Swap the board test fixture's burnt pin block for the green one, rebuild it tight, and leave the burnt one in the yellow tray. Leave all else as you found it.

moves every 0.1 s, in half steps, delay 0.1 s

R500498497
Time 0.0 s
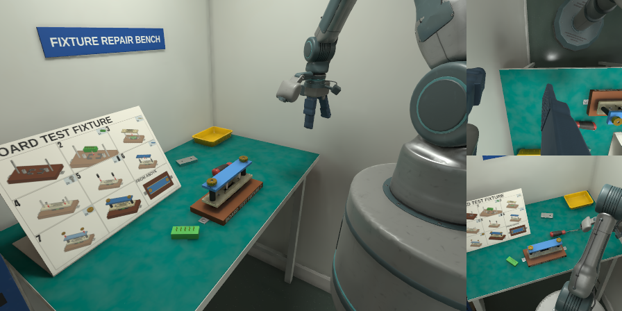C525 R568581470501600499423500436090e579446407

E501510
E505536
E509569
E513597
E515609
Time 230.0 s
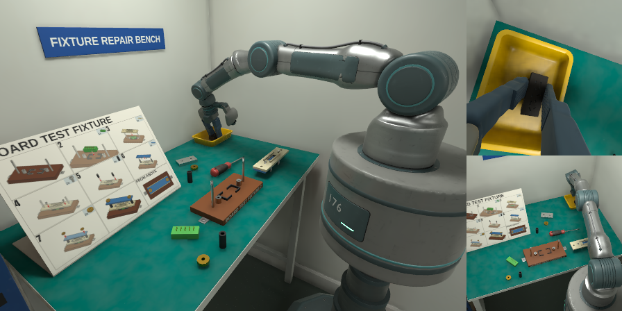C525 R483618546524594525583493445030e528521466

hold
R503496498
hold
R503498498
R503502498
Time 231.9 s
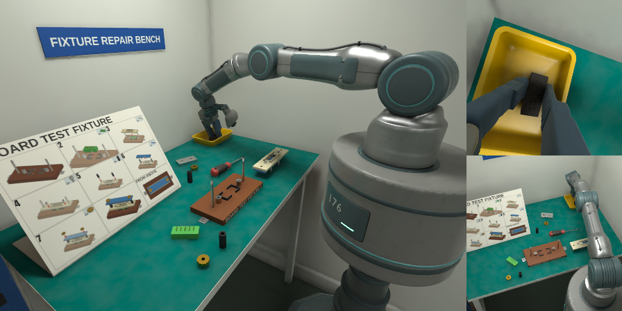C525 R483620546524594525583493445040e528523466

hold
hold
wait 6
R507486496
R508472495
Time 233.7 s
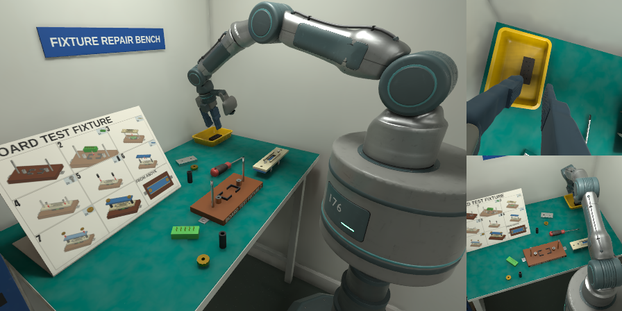C525 R483601527526594523577494436039e527491454

R492472371497522500500
R492474371497522500500
R492474371497522500500
R493474371499520499500
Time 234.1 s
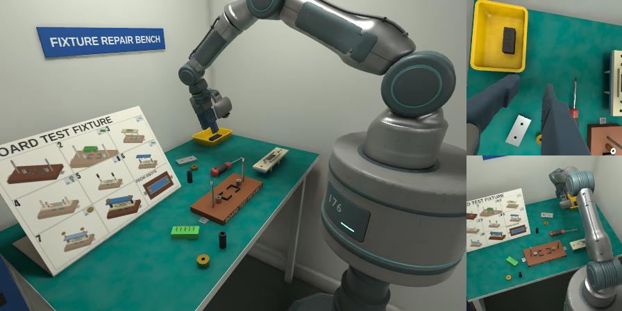C525 R480596500529594519567494426044e525478442

R494472371497520500500
R494474370497522500500
R492480370496522502500
R491486368495522504500
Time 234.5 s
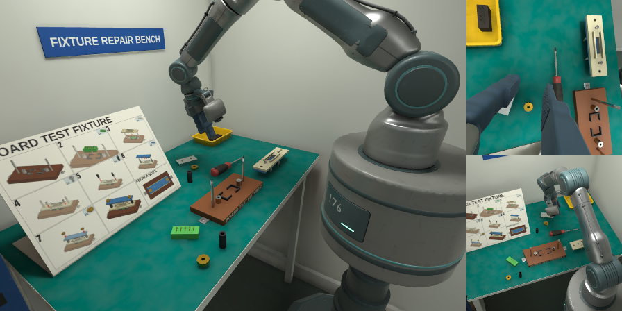C525 R479591474531594514555495417044e524468429

R488490368491522506500
R489494367490522508500
R488502368490522510500
R489506367489522512500
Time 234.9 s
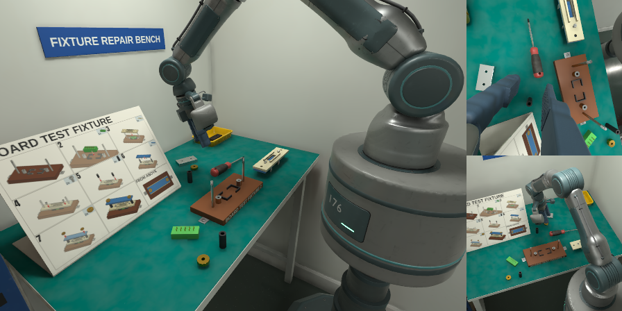C525 R476589447528596506542494409044e524462417

R488508367489524515500
R488508367489524515500
R487506367489522513500
R486506367488522513500
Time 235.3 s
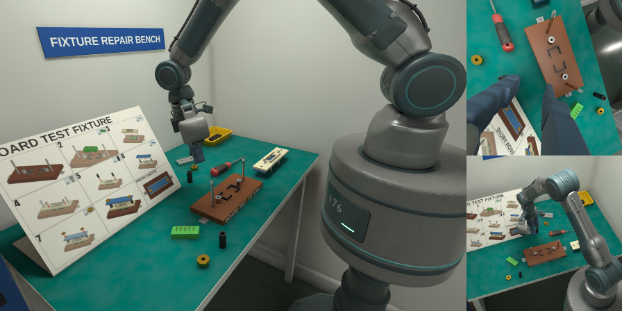C525 R473592420519598497527491404044e525458406

R487508368487524515500
R486508369488524516500
R489506380489520514500
R488506393490518513500
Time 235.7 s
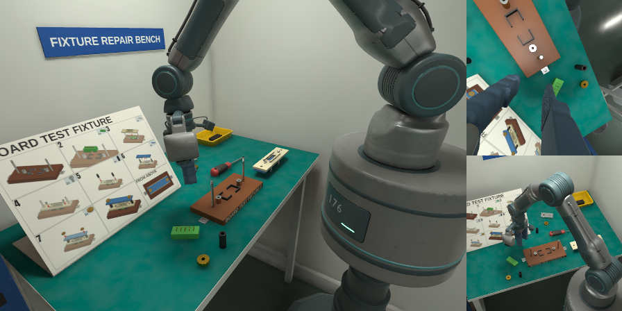C525 R471594393508599488513487402044e526456395

R492504418493514509500
R493500443495510508500
R498498472
R500498490
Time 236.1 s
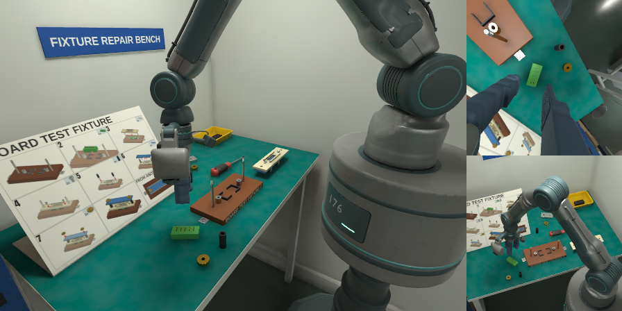C525 R469595378501599484505484401044e527455390

R500498498498500500500
hold
hold
hold
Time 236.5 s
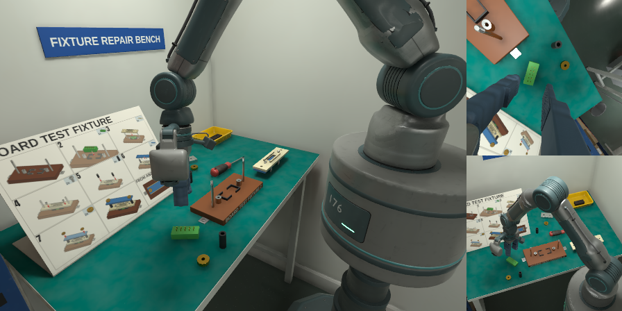C525 R469595377501599483505483402044e526455390

hold
R502498500
R500498502
hold
R502498500
hold
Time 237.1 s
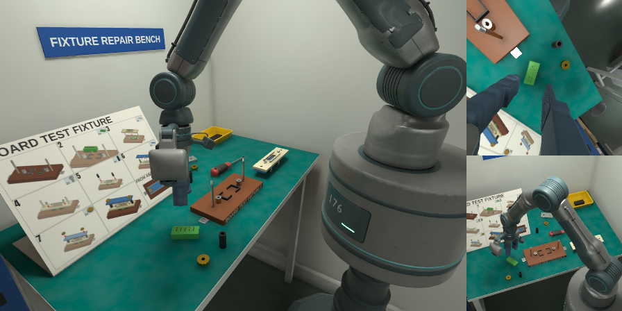C525 R468595378501599483505483402044e526456390

hold
R502518500
R502542500500502500500
R502568500500504500500
R502578498500506502500
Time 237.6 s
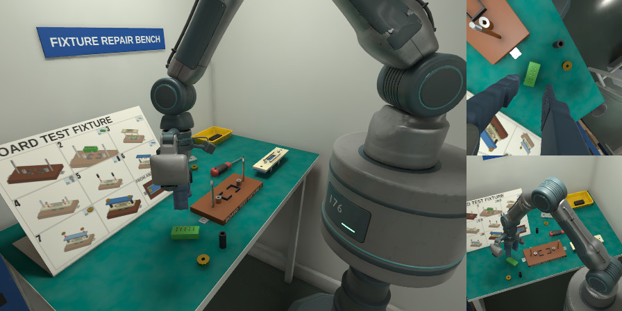C525 R468601378501599483504483402044e521461390

R504576500
R504566500
R502554500500502500500
R502542500
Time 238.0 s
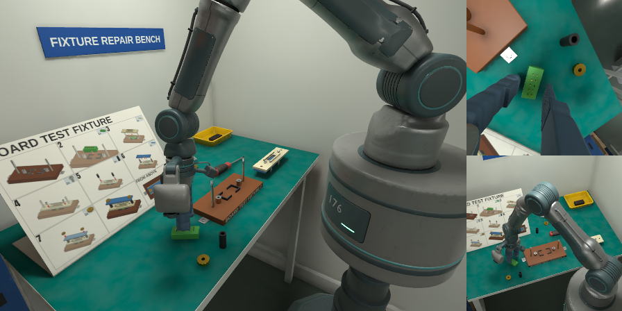C525 R469616378501599483502483402044e514470390

R502526502
R504516504
R502506504500500502500
hold
